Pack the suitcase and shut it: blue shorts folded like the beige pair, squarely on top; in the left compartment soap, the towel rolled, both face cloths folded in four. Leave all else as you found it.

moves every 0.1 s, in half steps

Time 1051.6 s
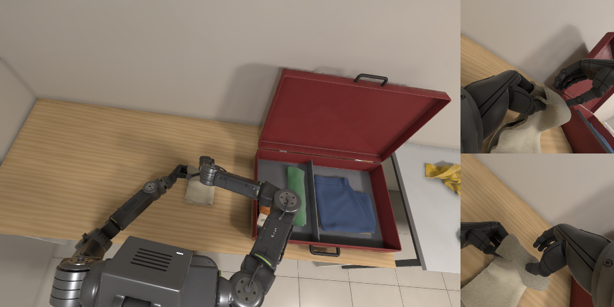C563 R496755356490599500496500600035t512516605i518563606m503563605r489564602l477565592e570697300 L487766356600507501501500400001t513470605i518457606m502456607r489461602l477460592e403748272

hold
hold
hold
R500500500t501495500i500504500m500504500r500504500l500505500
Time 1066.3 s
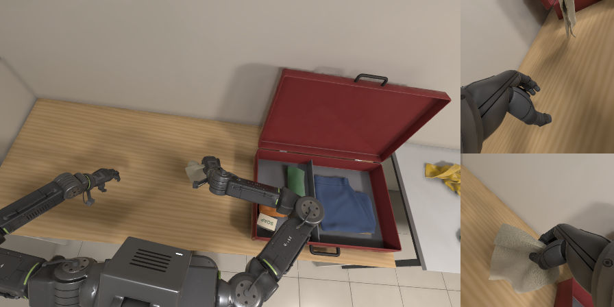C563 R500730346484598512486486598002t515536602i518552607m503549606r490543603l477543592e583687292 L404752332500600500438500422050t512492605i518430605m503430605r489429602l477427592e349685256

hold
hold
R502498496
L503498497
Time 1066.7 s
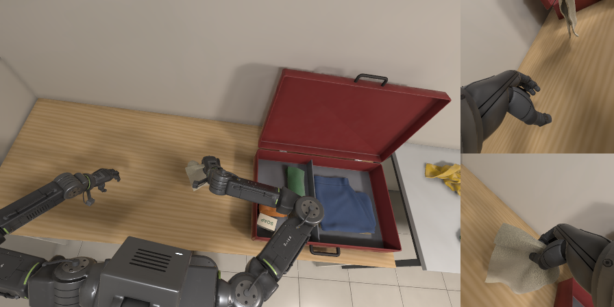C563 R500730346484598511486486598002t515536602i518552607m503549606r490543603l477543592e582687292 L404752332500600500438500422050t512492605i518430605m503430605r489429602l477427592e349685256

L503498497
hold
hold
hold
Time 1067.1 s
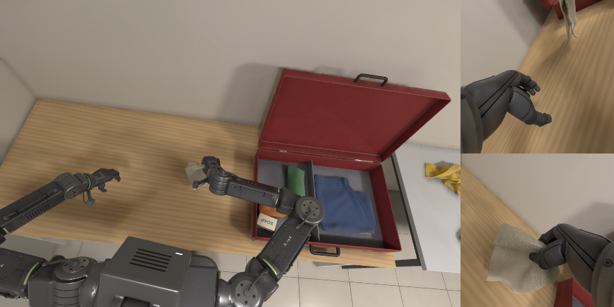C563 R500730346484598511486486598002t515536602i518552607m503549606r490543603l477543592e582687292 L404752332500600500438500422050t512492605i518430605m503430605r489429602l477427592e349685256

hold
hold
hold
hold
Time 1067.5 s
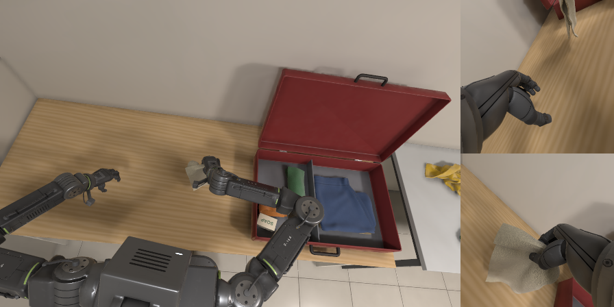C563 R500730346484598511486486598002t515536602i518552607m503549606r490543603l477543592e582687292 L404752332500600500438500422050t512492605i518430605m503430605r489429602l477427592e349685256

hold
hold
hold
hold
hold
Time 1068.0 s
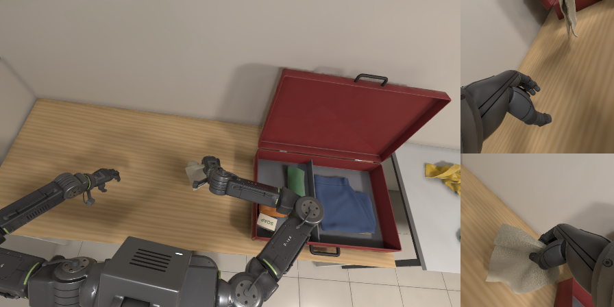C563 R500730346484598511486486598002t515536602i518552607m503549606r490543603l477543592e582687292 L404752332500600500438500422050t512492605i518430605m503430605r489429602l477427592e349685256

hold
hold
R514486501501502501500
R528474504503502503500
R541462506503504503500e526474476
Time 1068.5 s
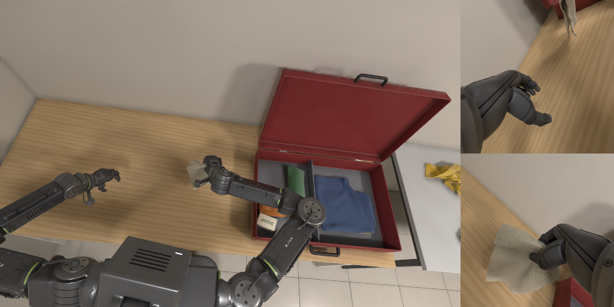C563 R502728347483598512486486598002t515536602i518552607m503549606r490543603l477543592e584686291 L404752332500600500438500422050t512492605i518430605m503430605r489429602l477427592e349685256

R546460506503504503500
R548458508503504503500
R546458509501504504500
R545458508501506504500
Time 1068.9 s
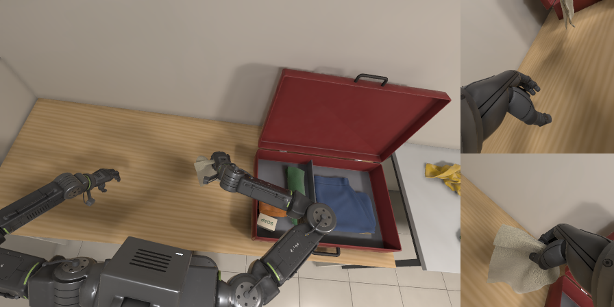C563 R510721348482597513489484598002t515536602i518552607m503549606r490543603l477543592e589682286 L404752332500600500438500422050t512492605i518430605m503430605r489429602l477427592e349685256

R545458508501506504500
R548458508504506504500
R551460508
R556462508504504504500
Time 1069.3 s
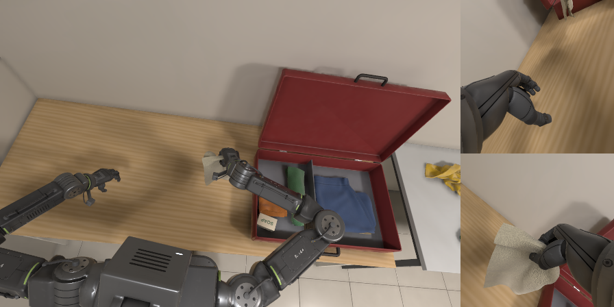C563 R517715350480597515492483598002t515536602i518552607m503549606r490543603l477543592e593680281 L404752332500600500438500422050t512492605i518430605m503430605r489429602l477427592e349685256

R561462507504506504500
R565464508506506503500
R568464508506506503500
R570464509506506503500
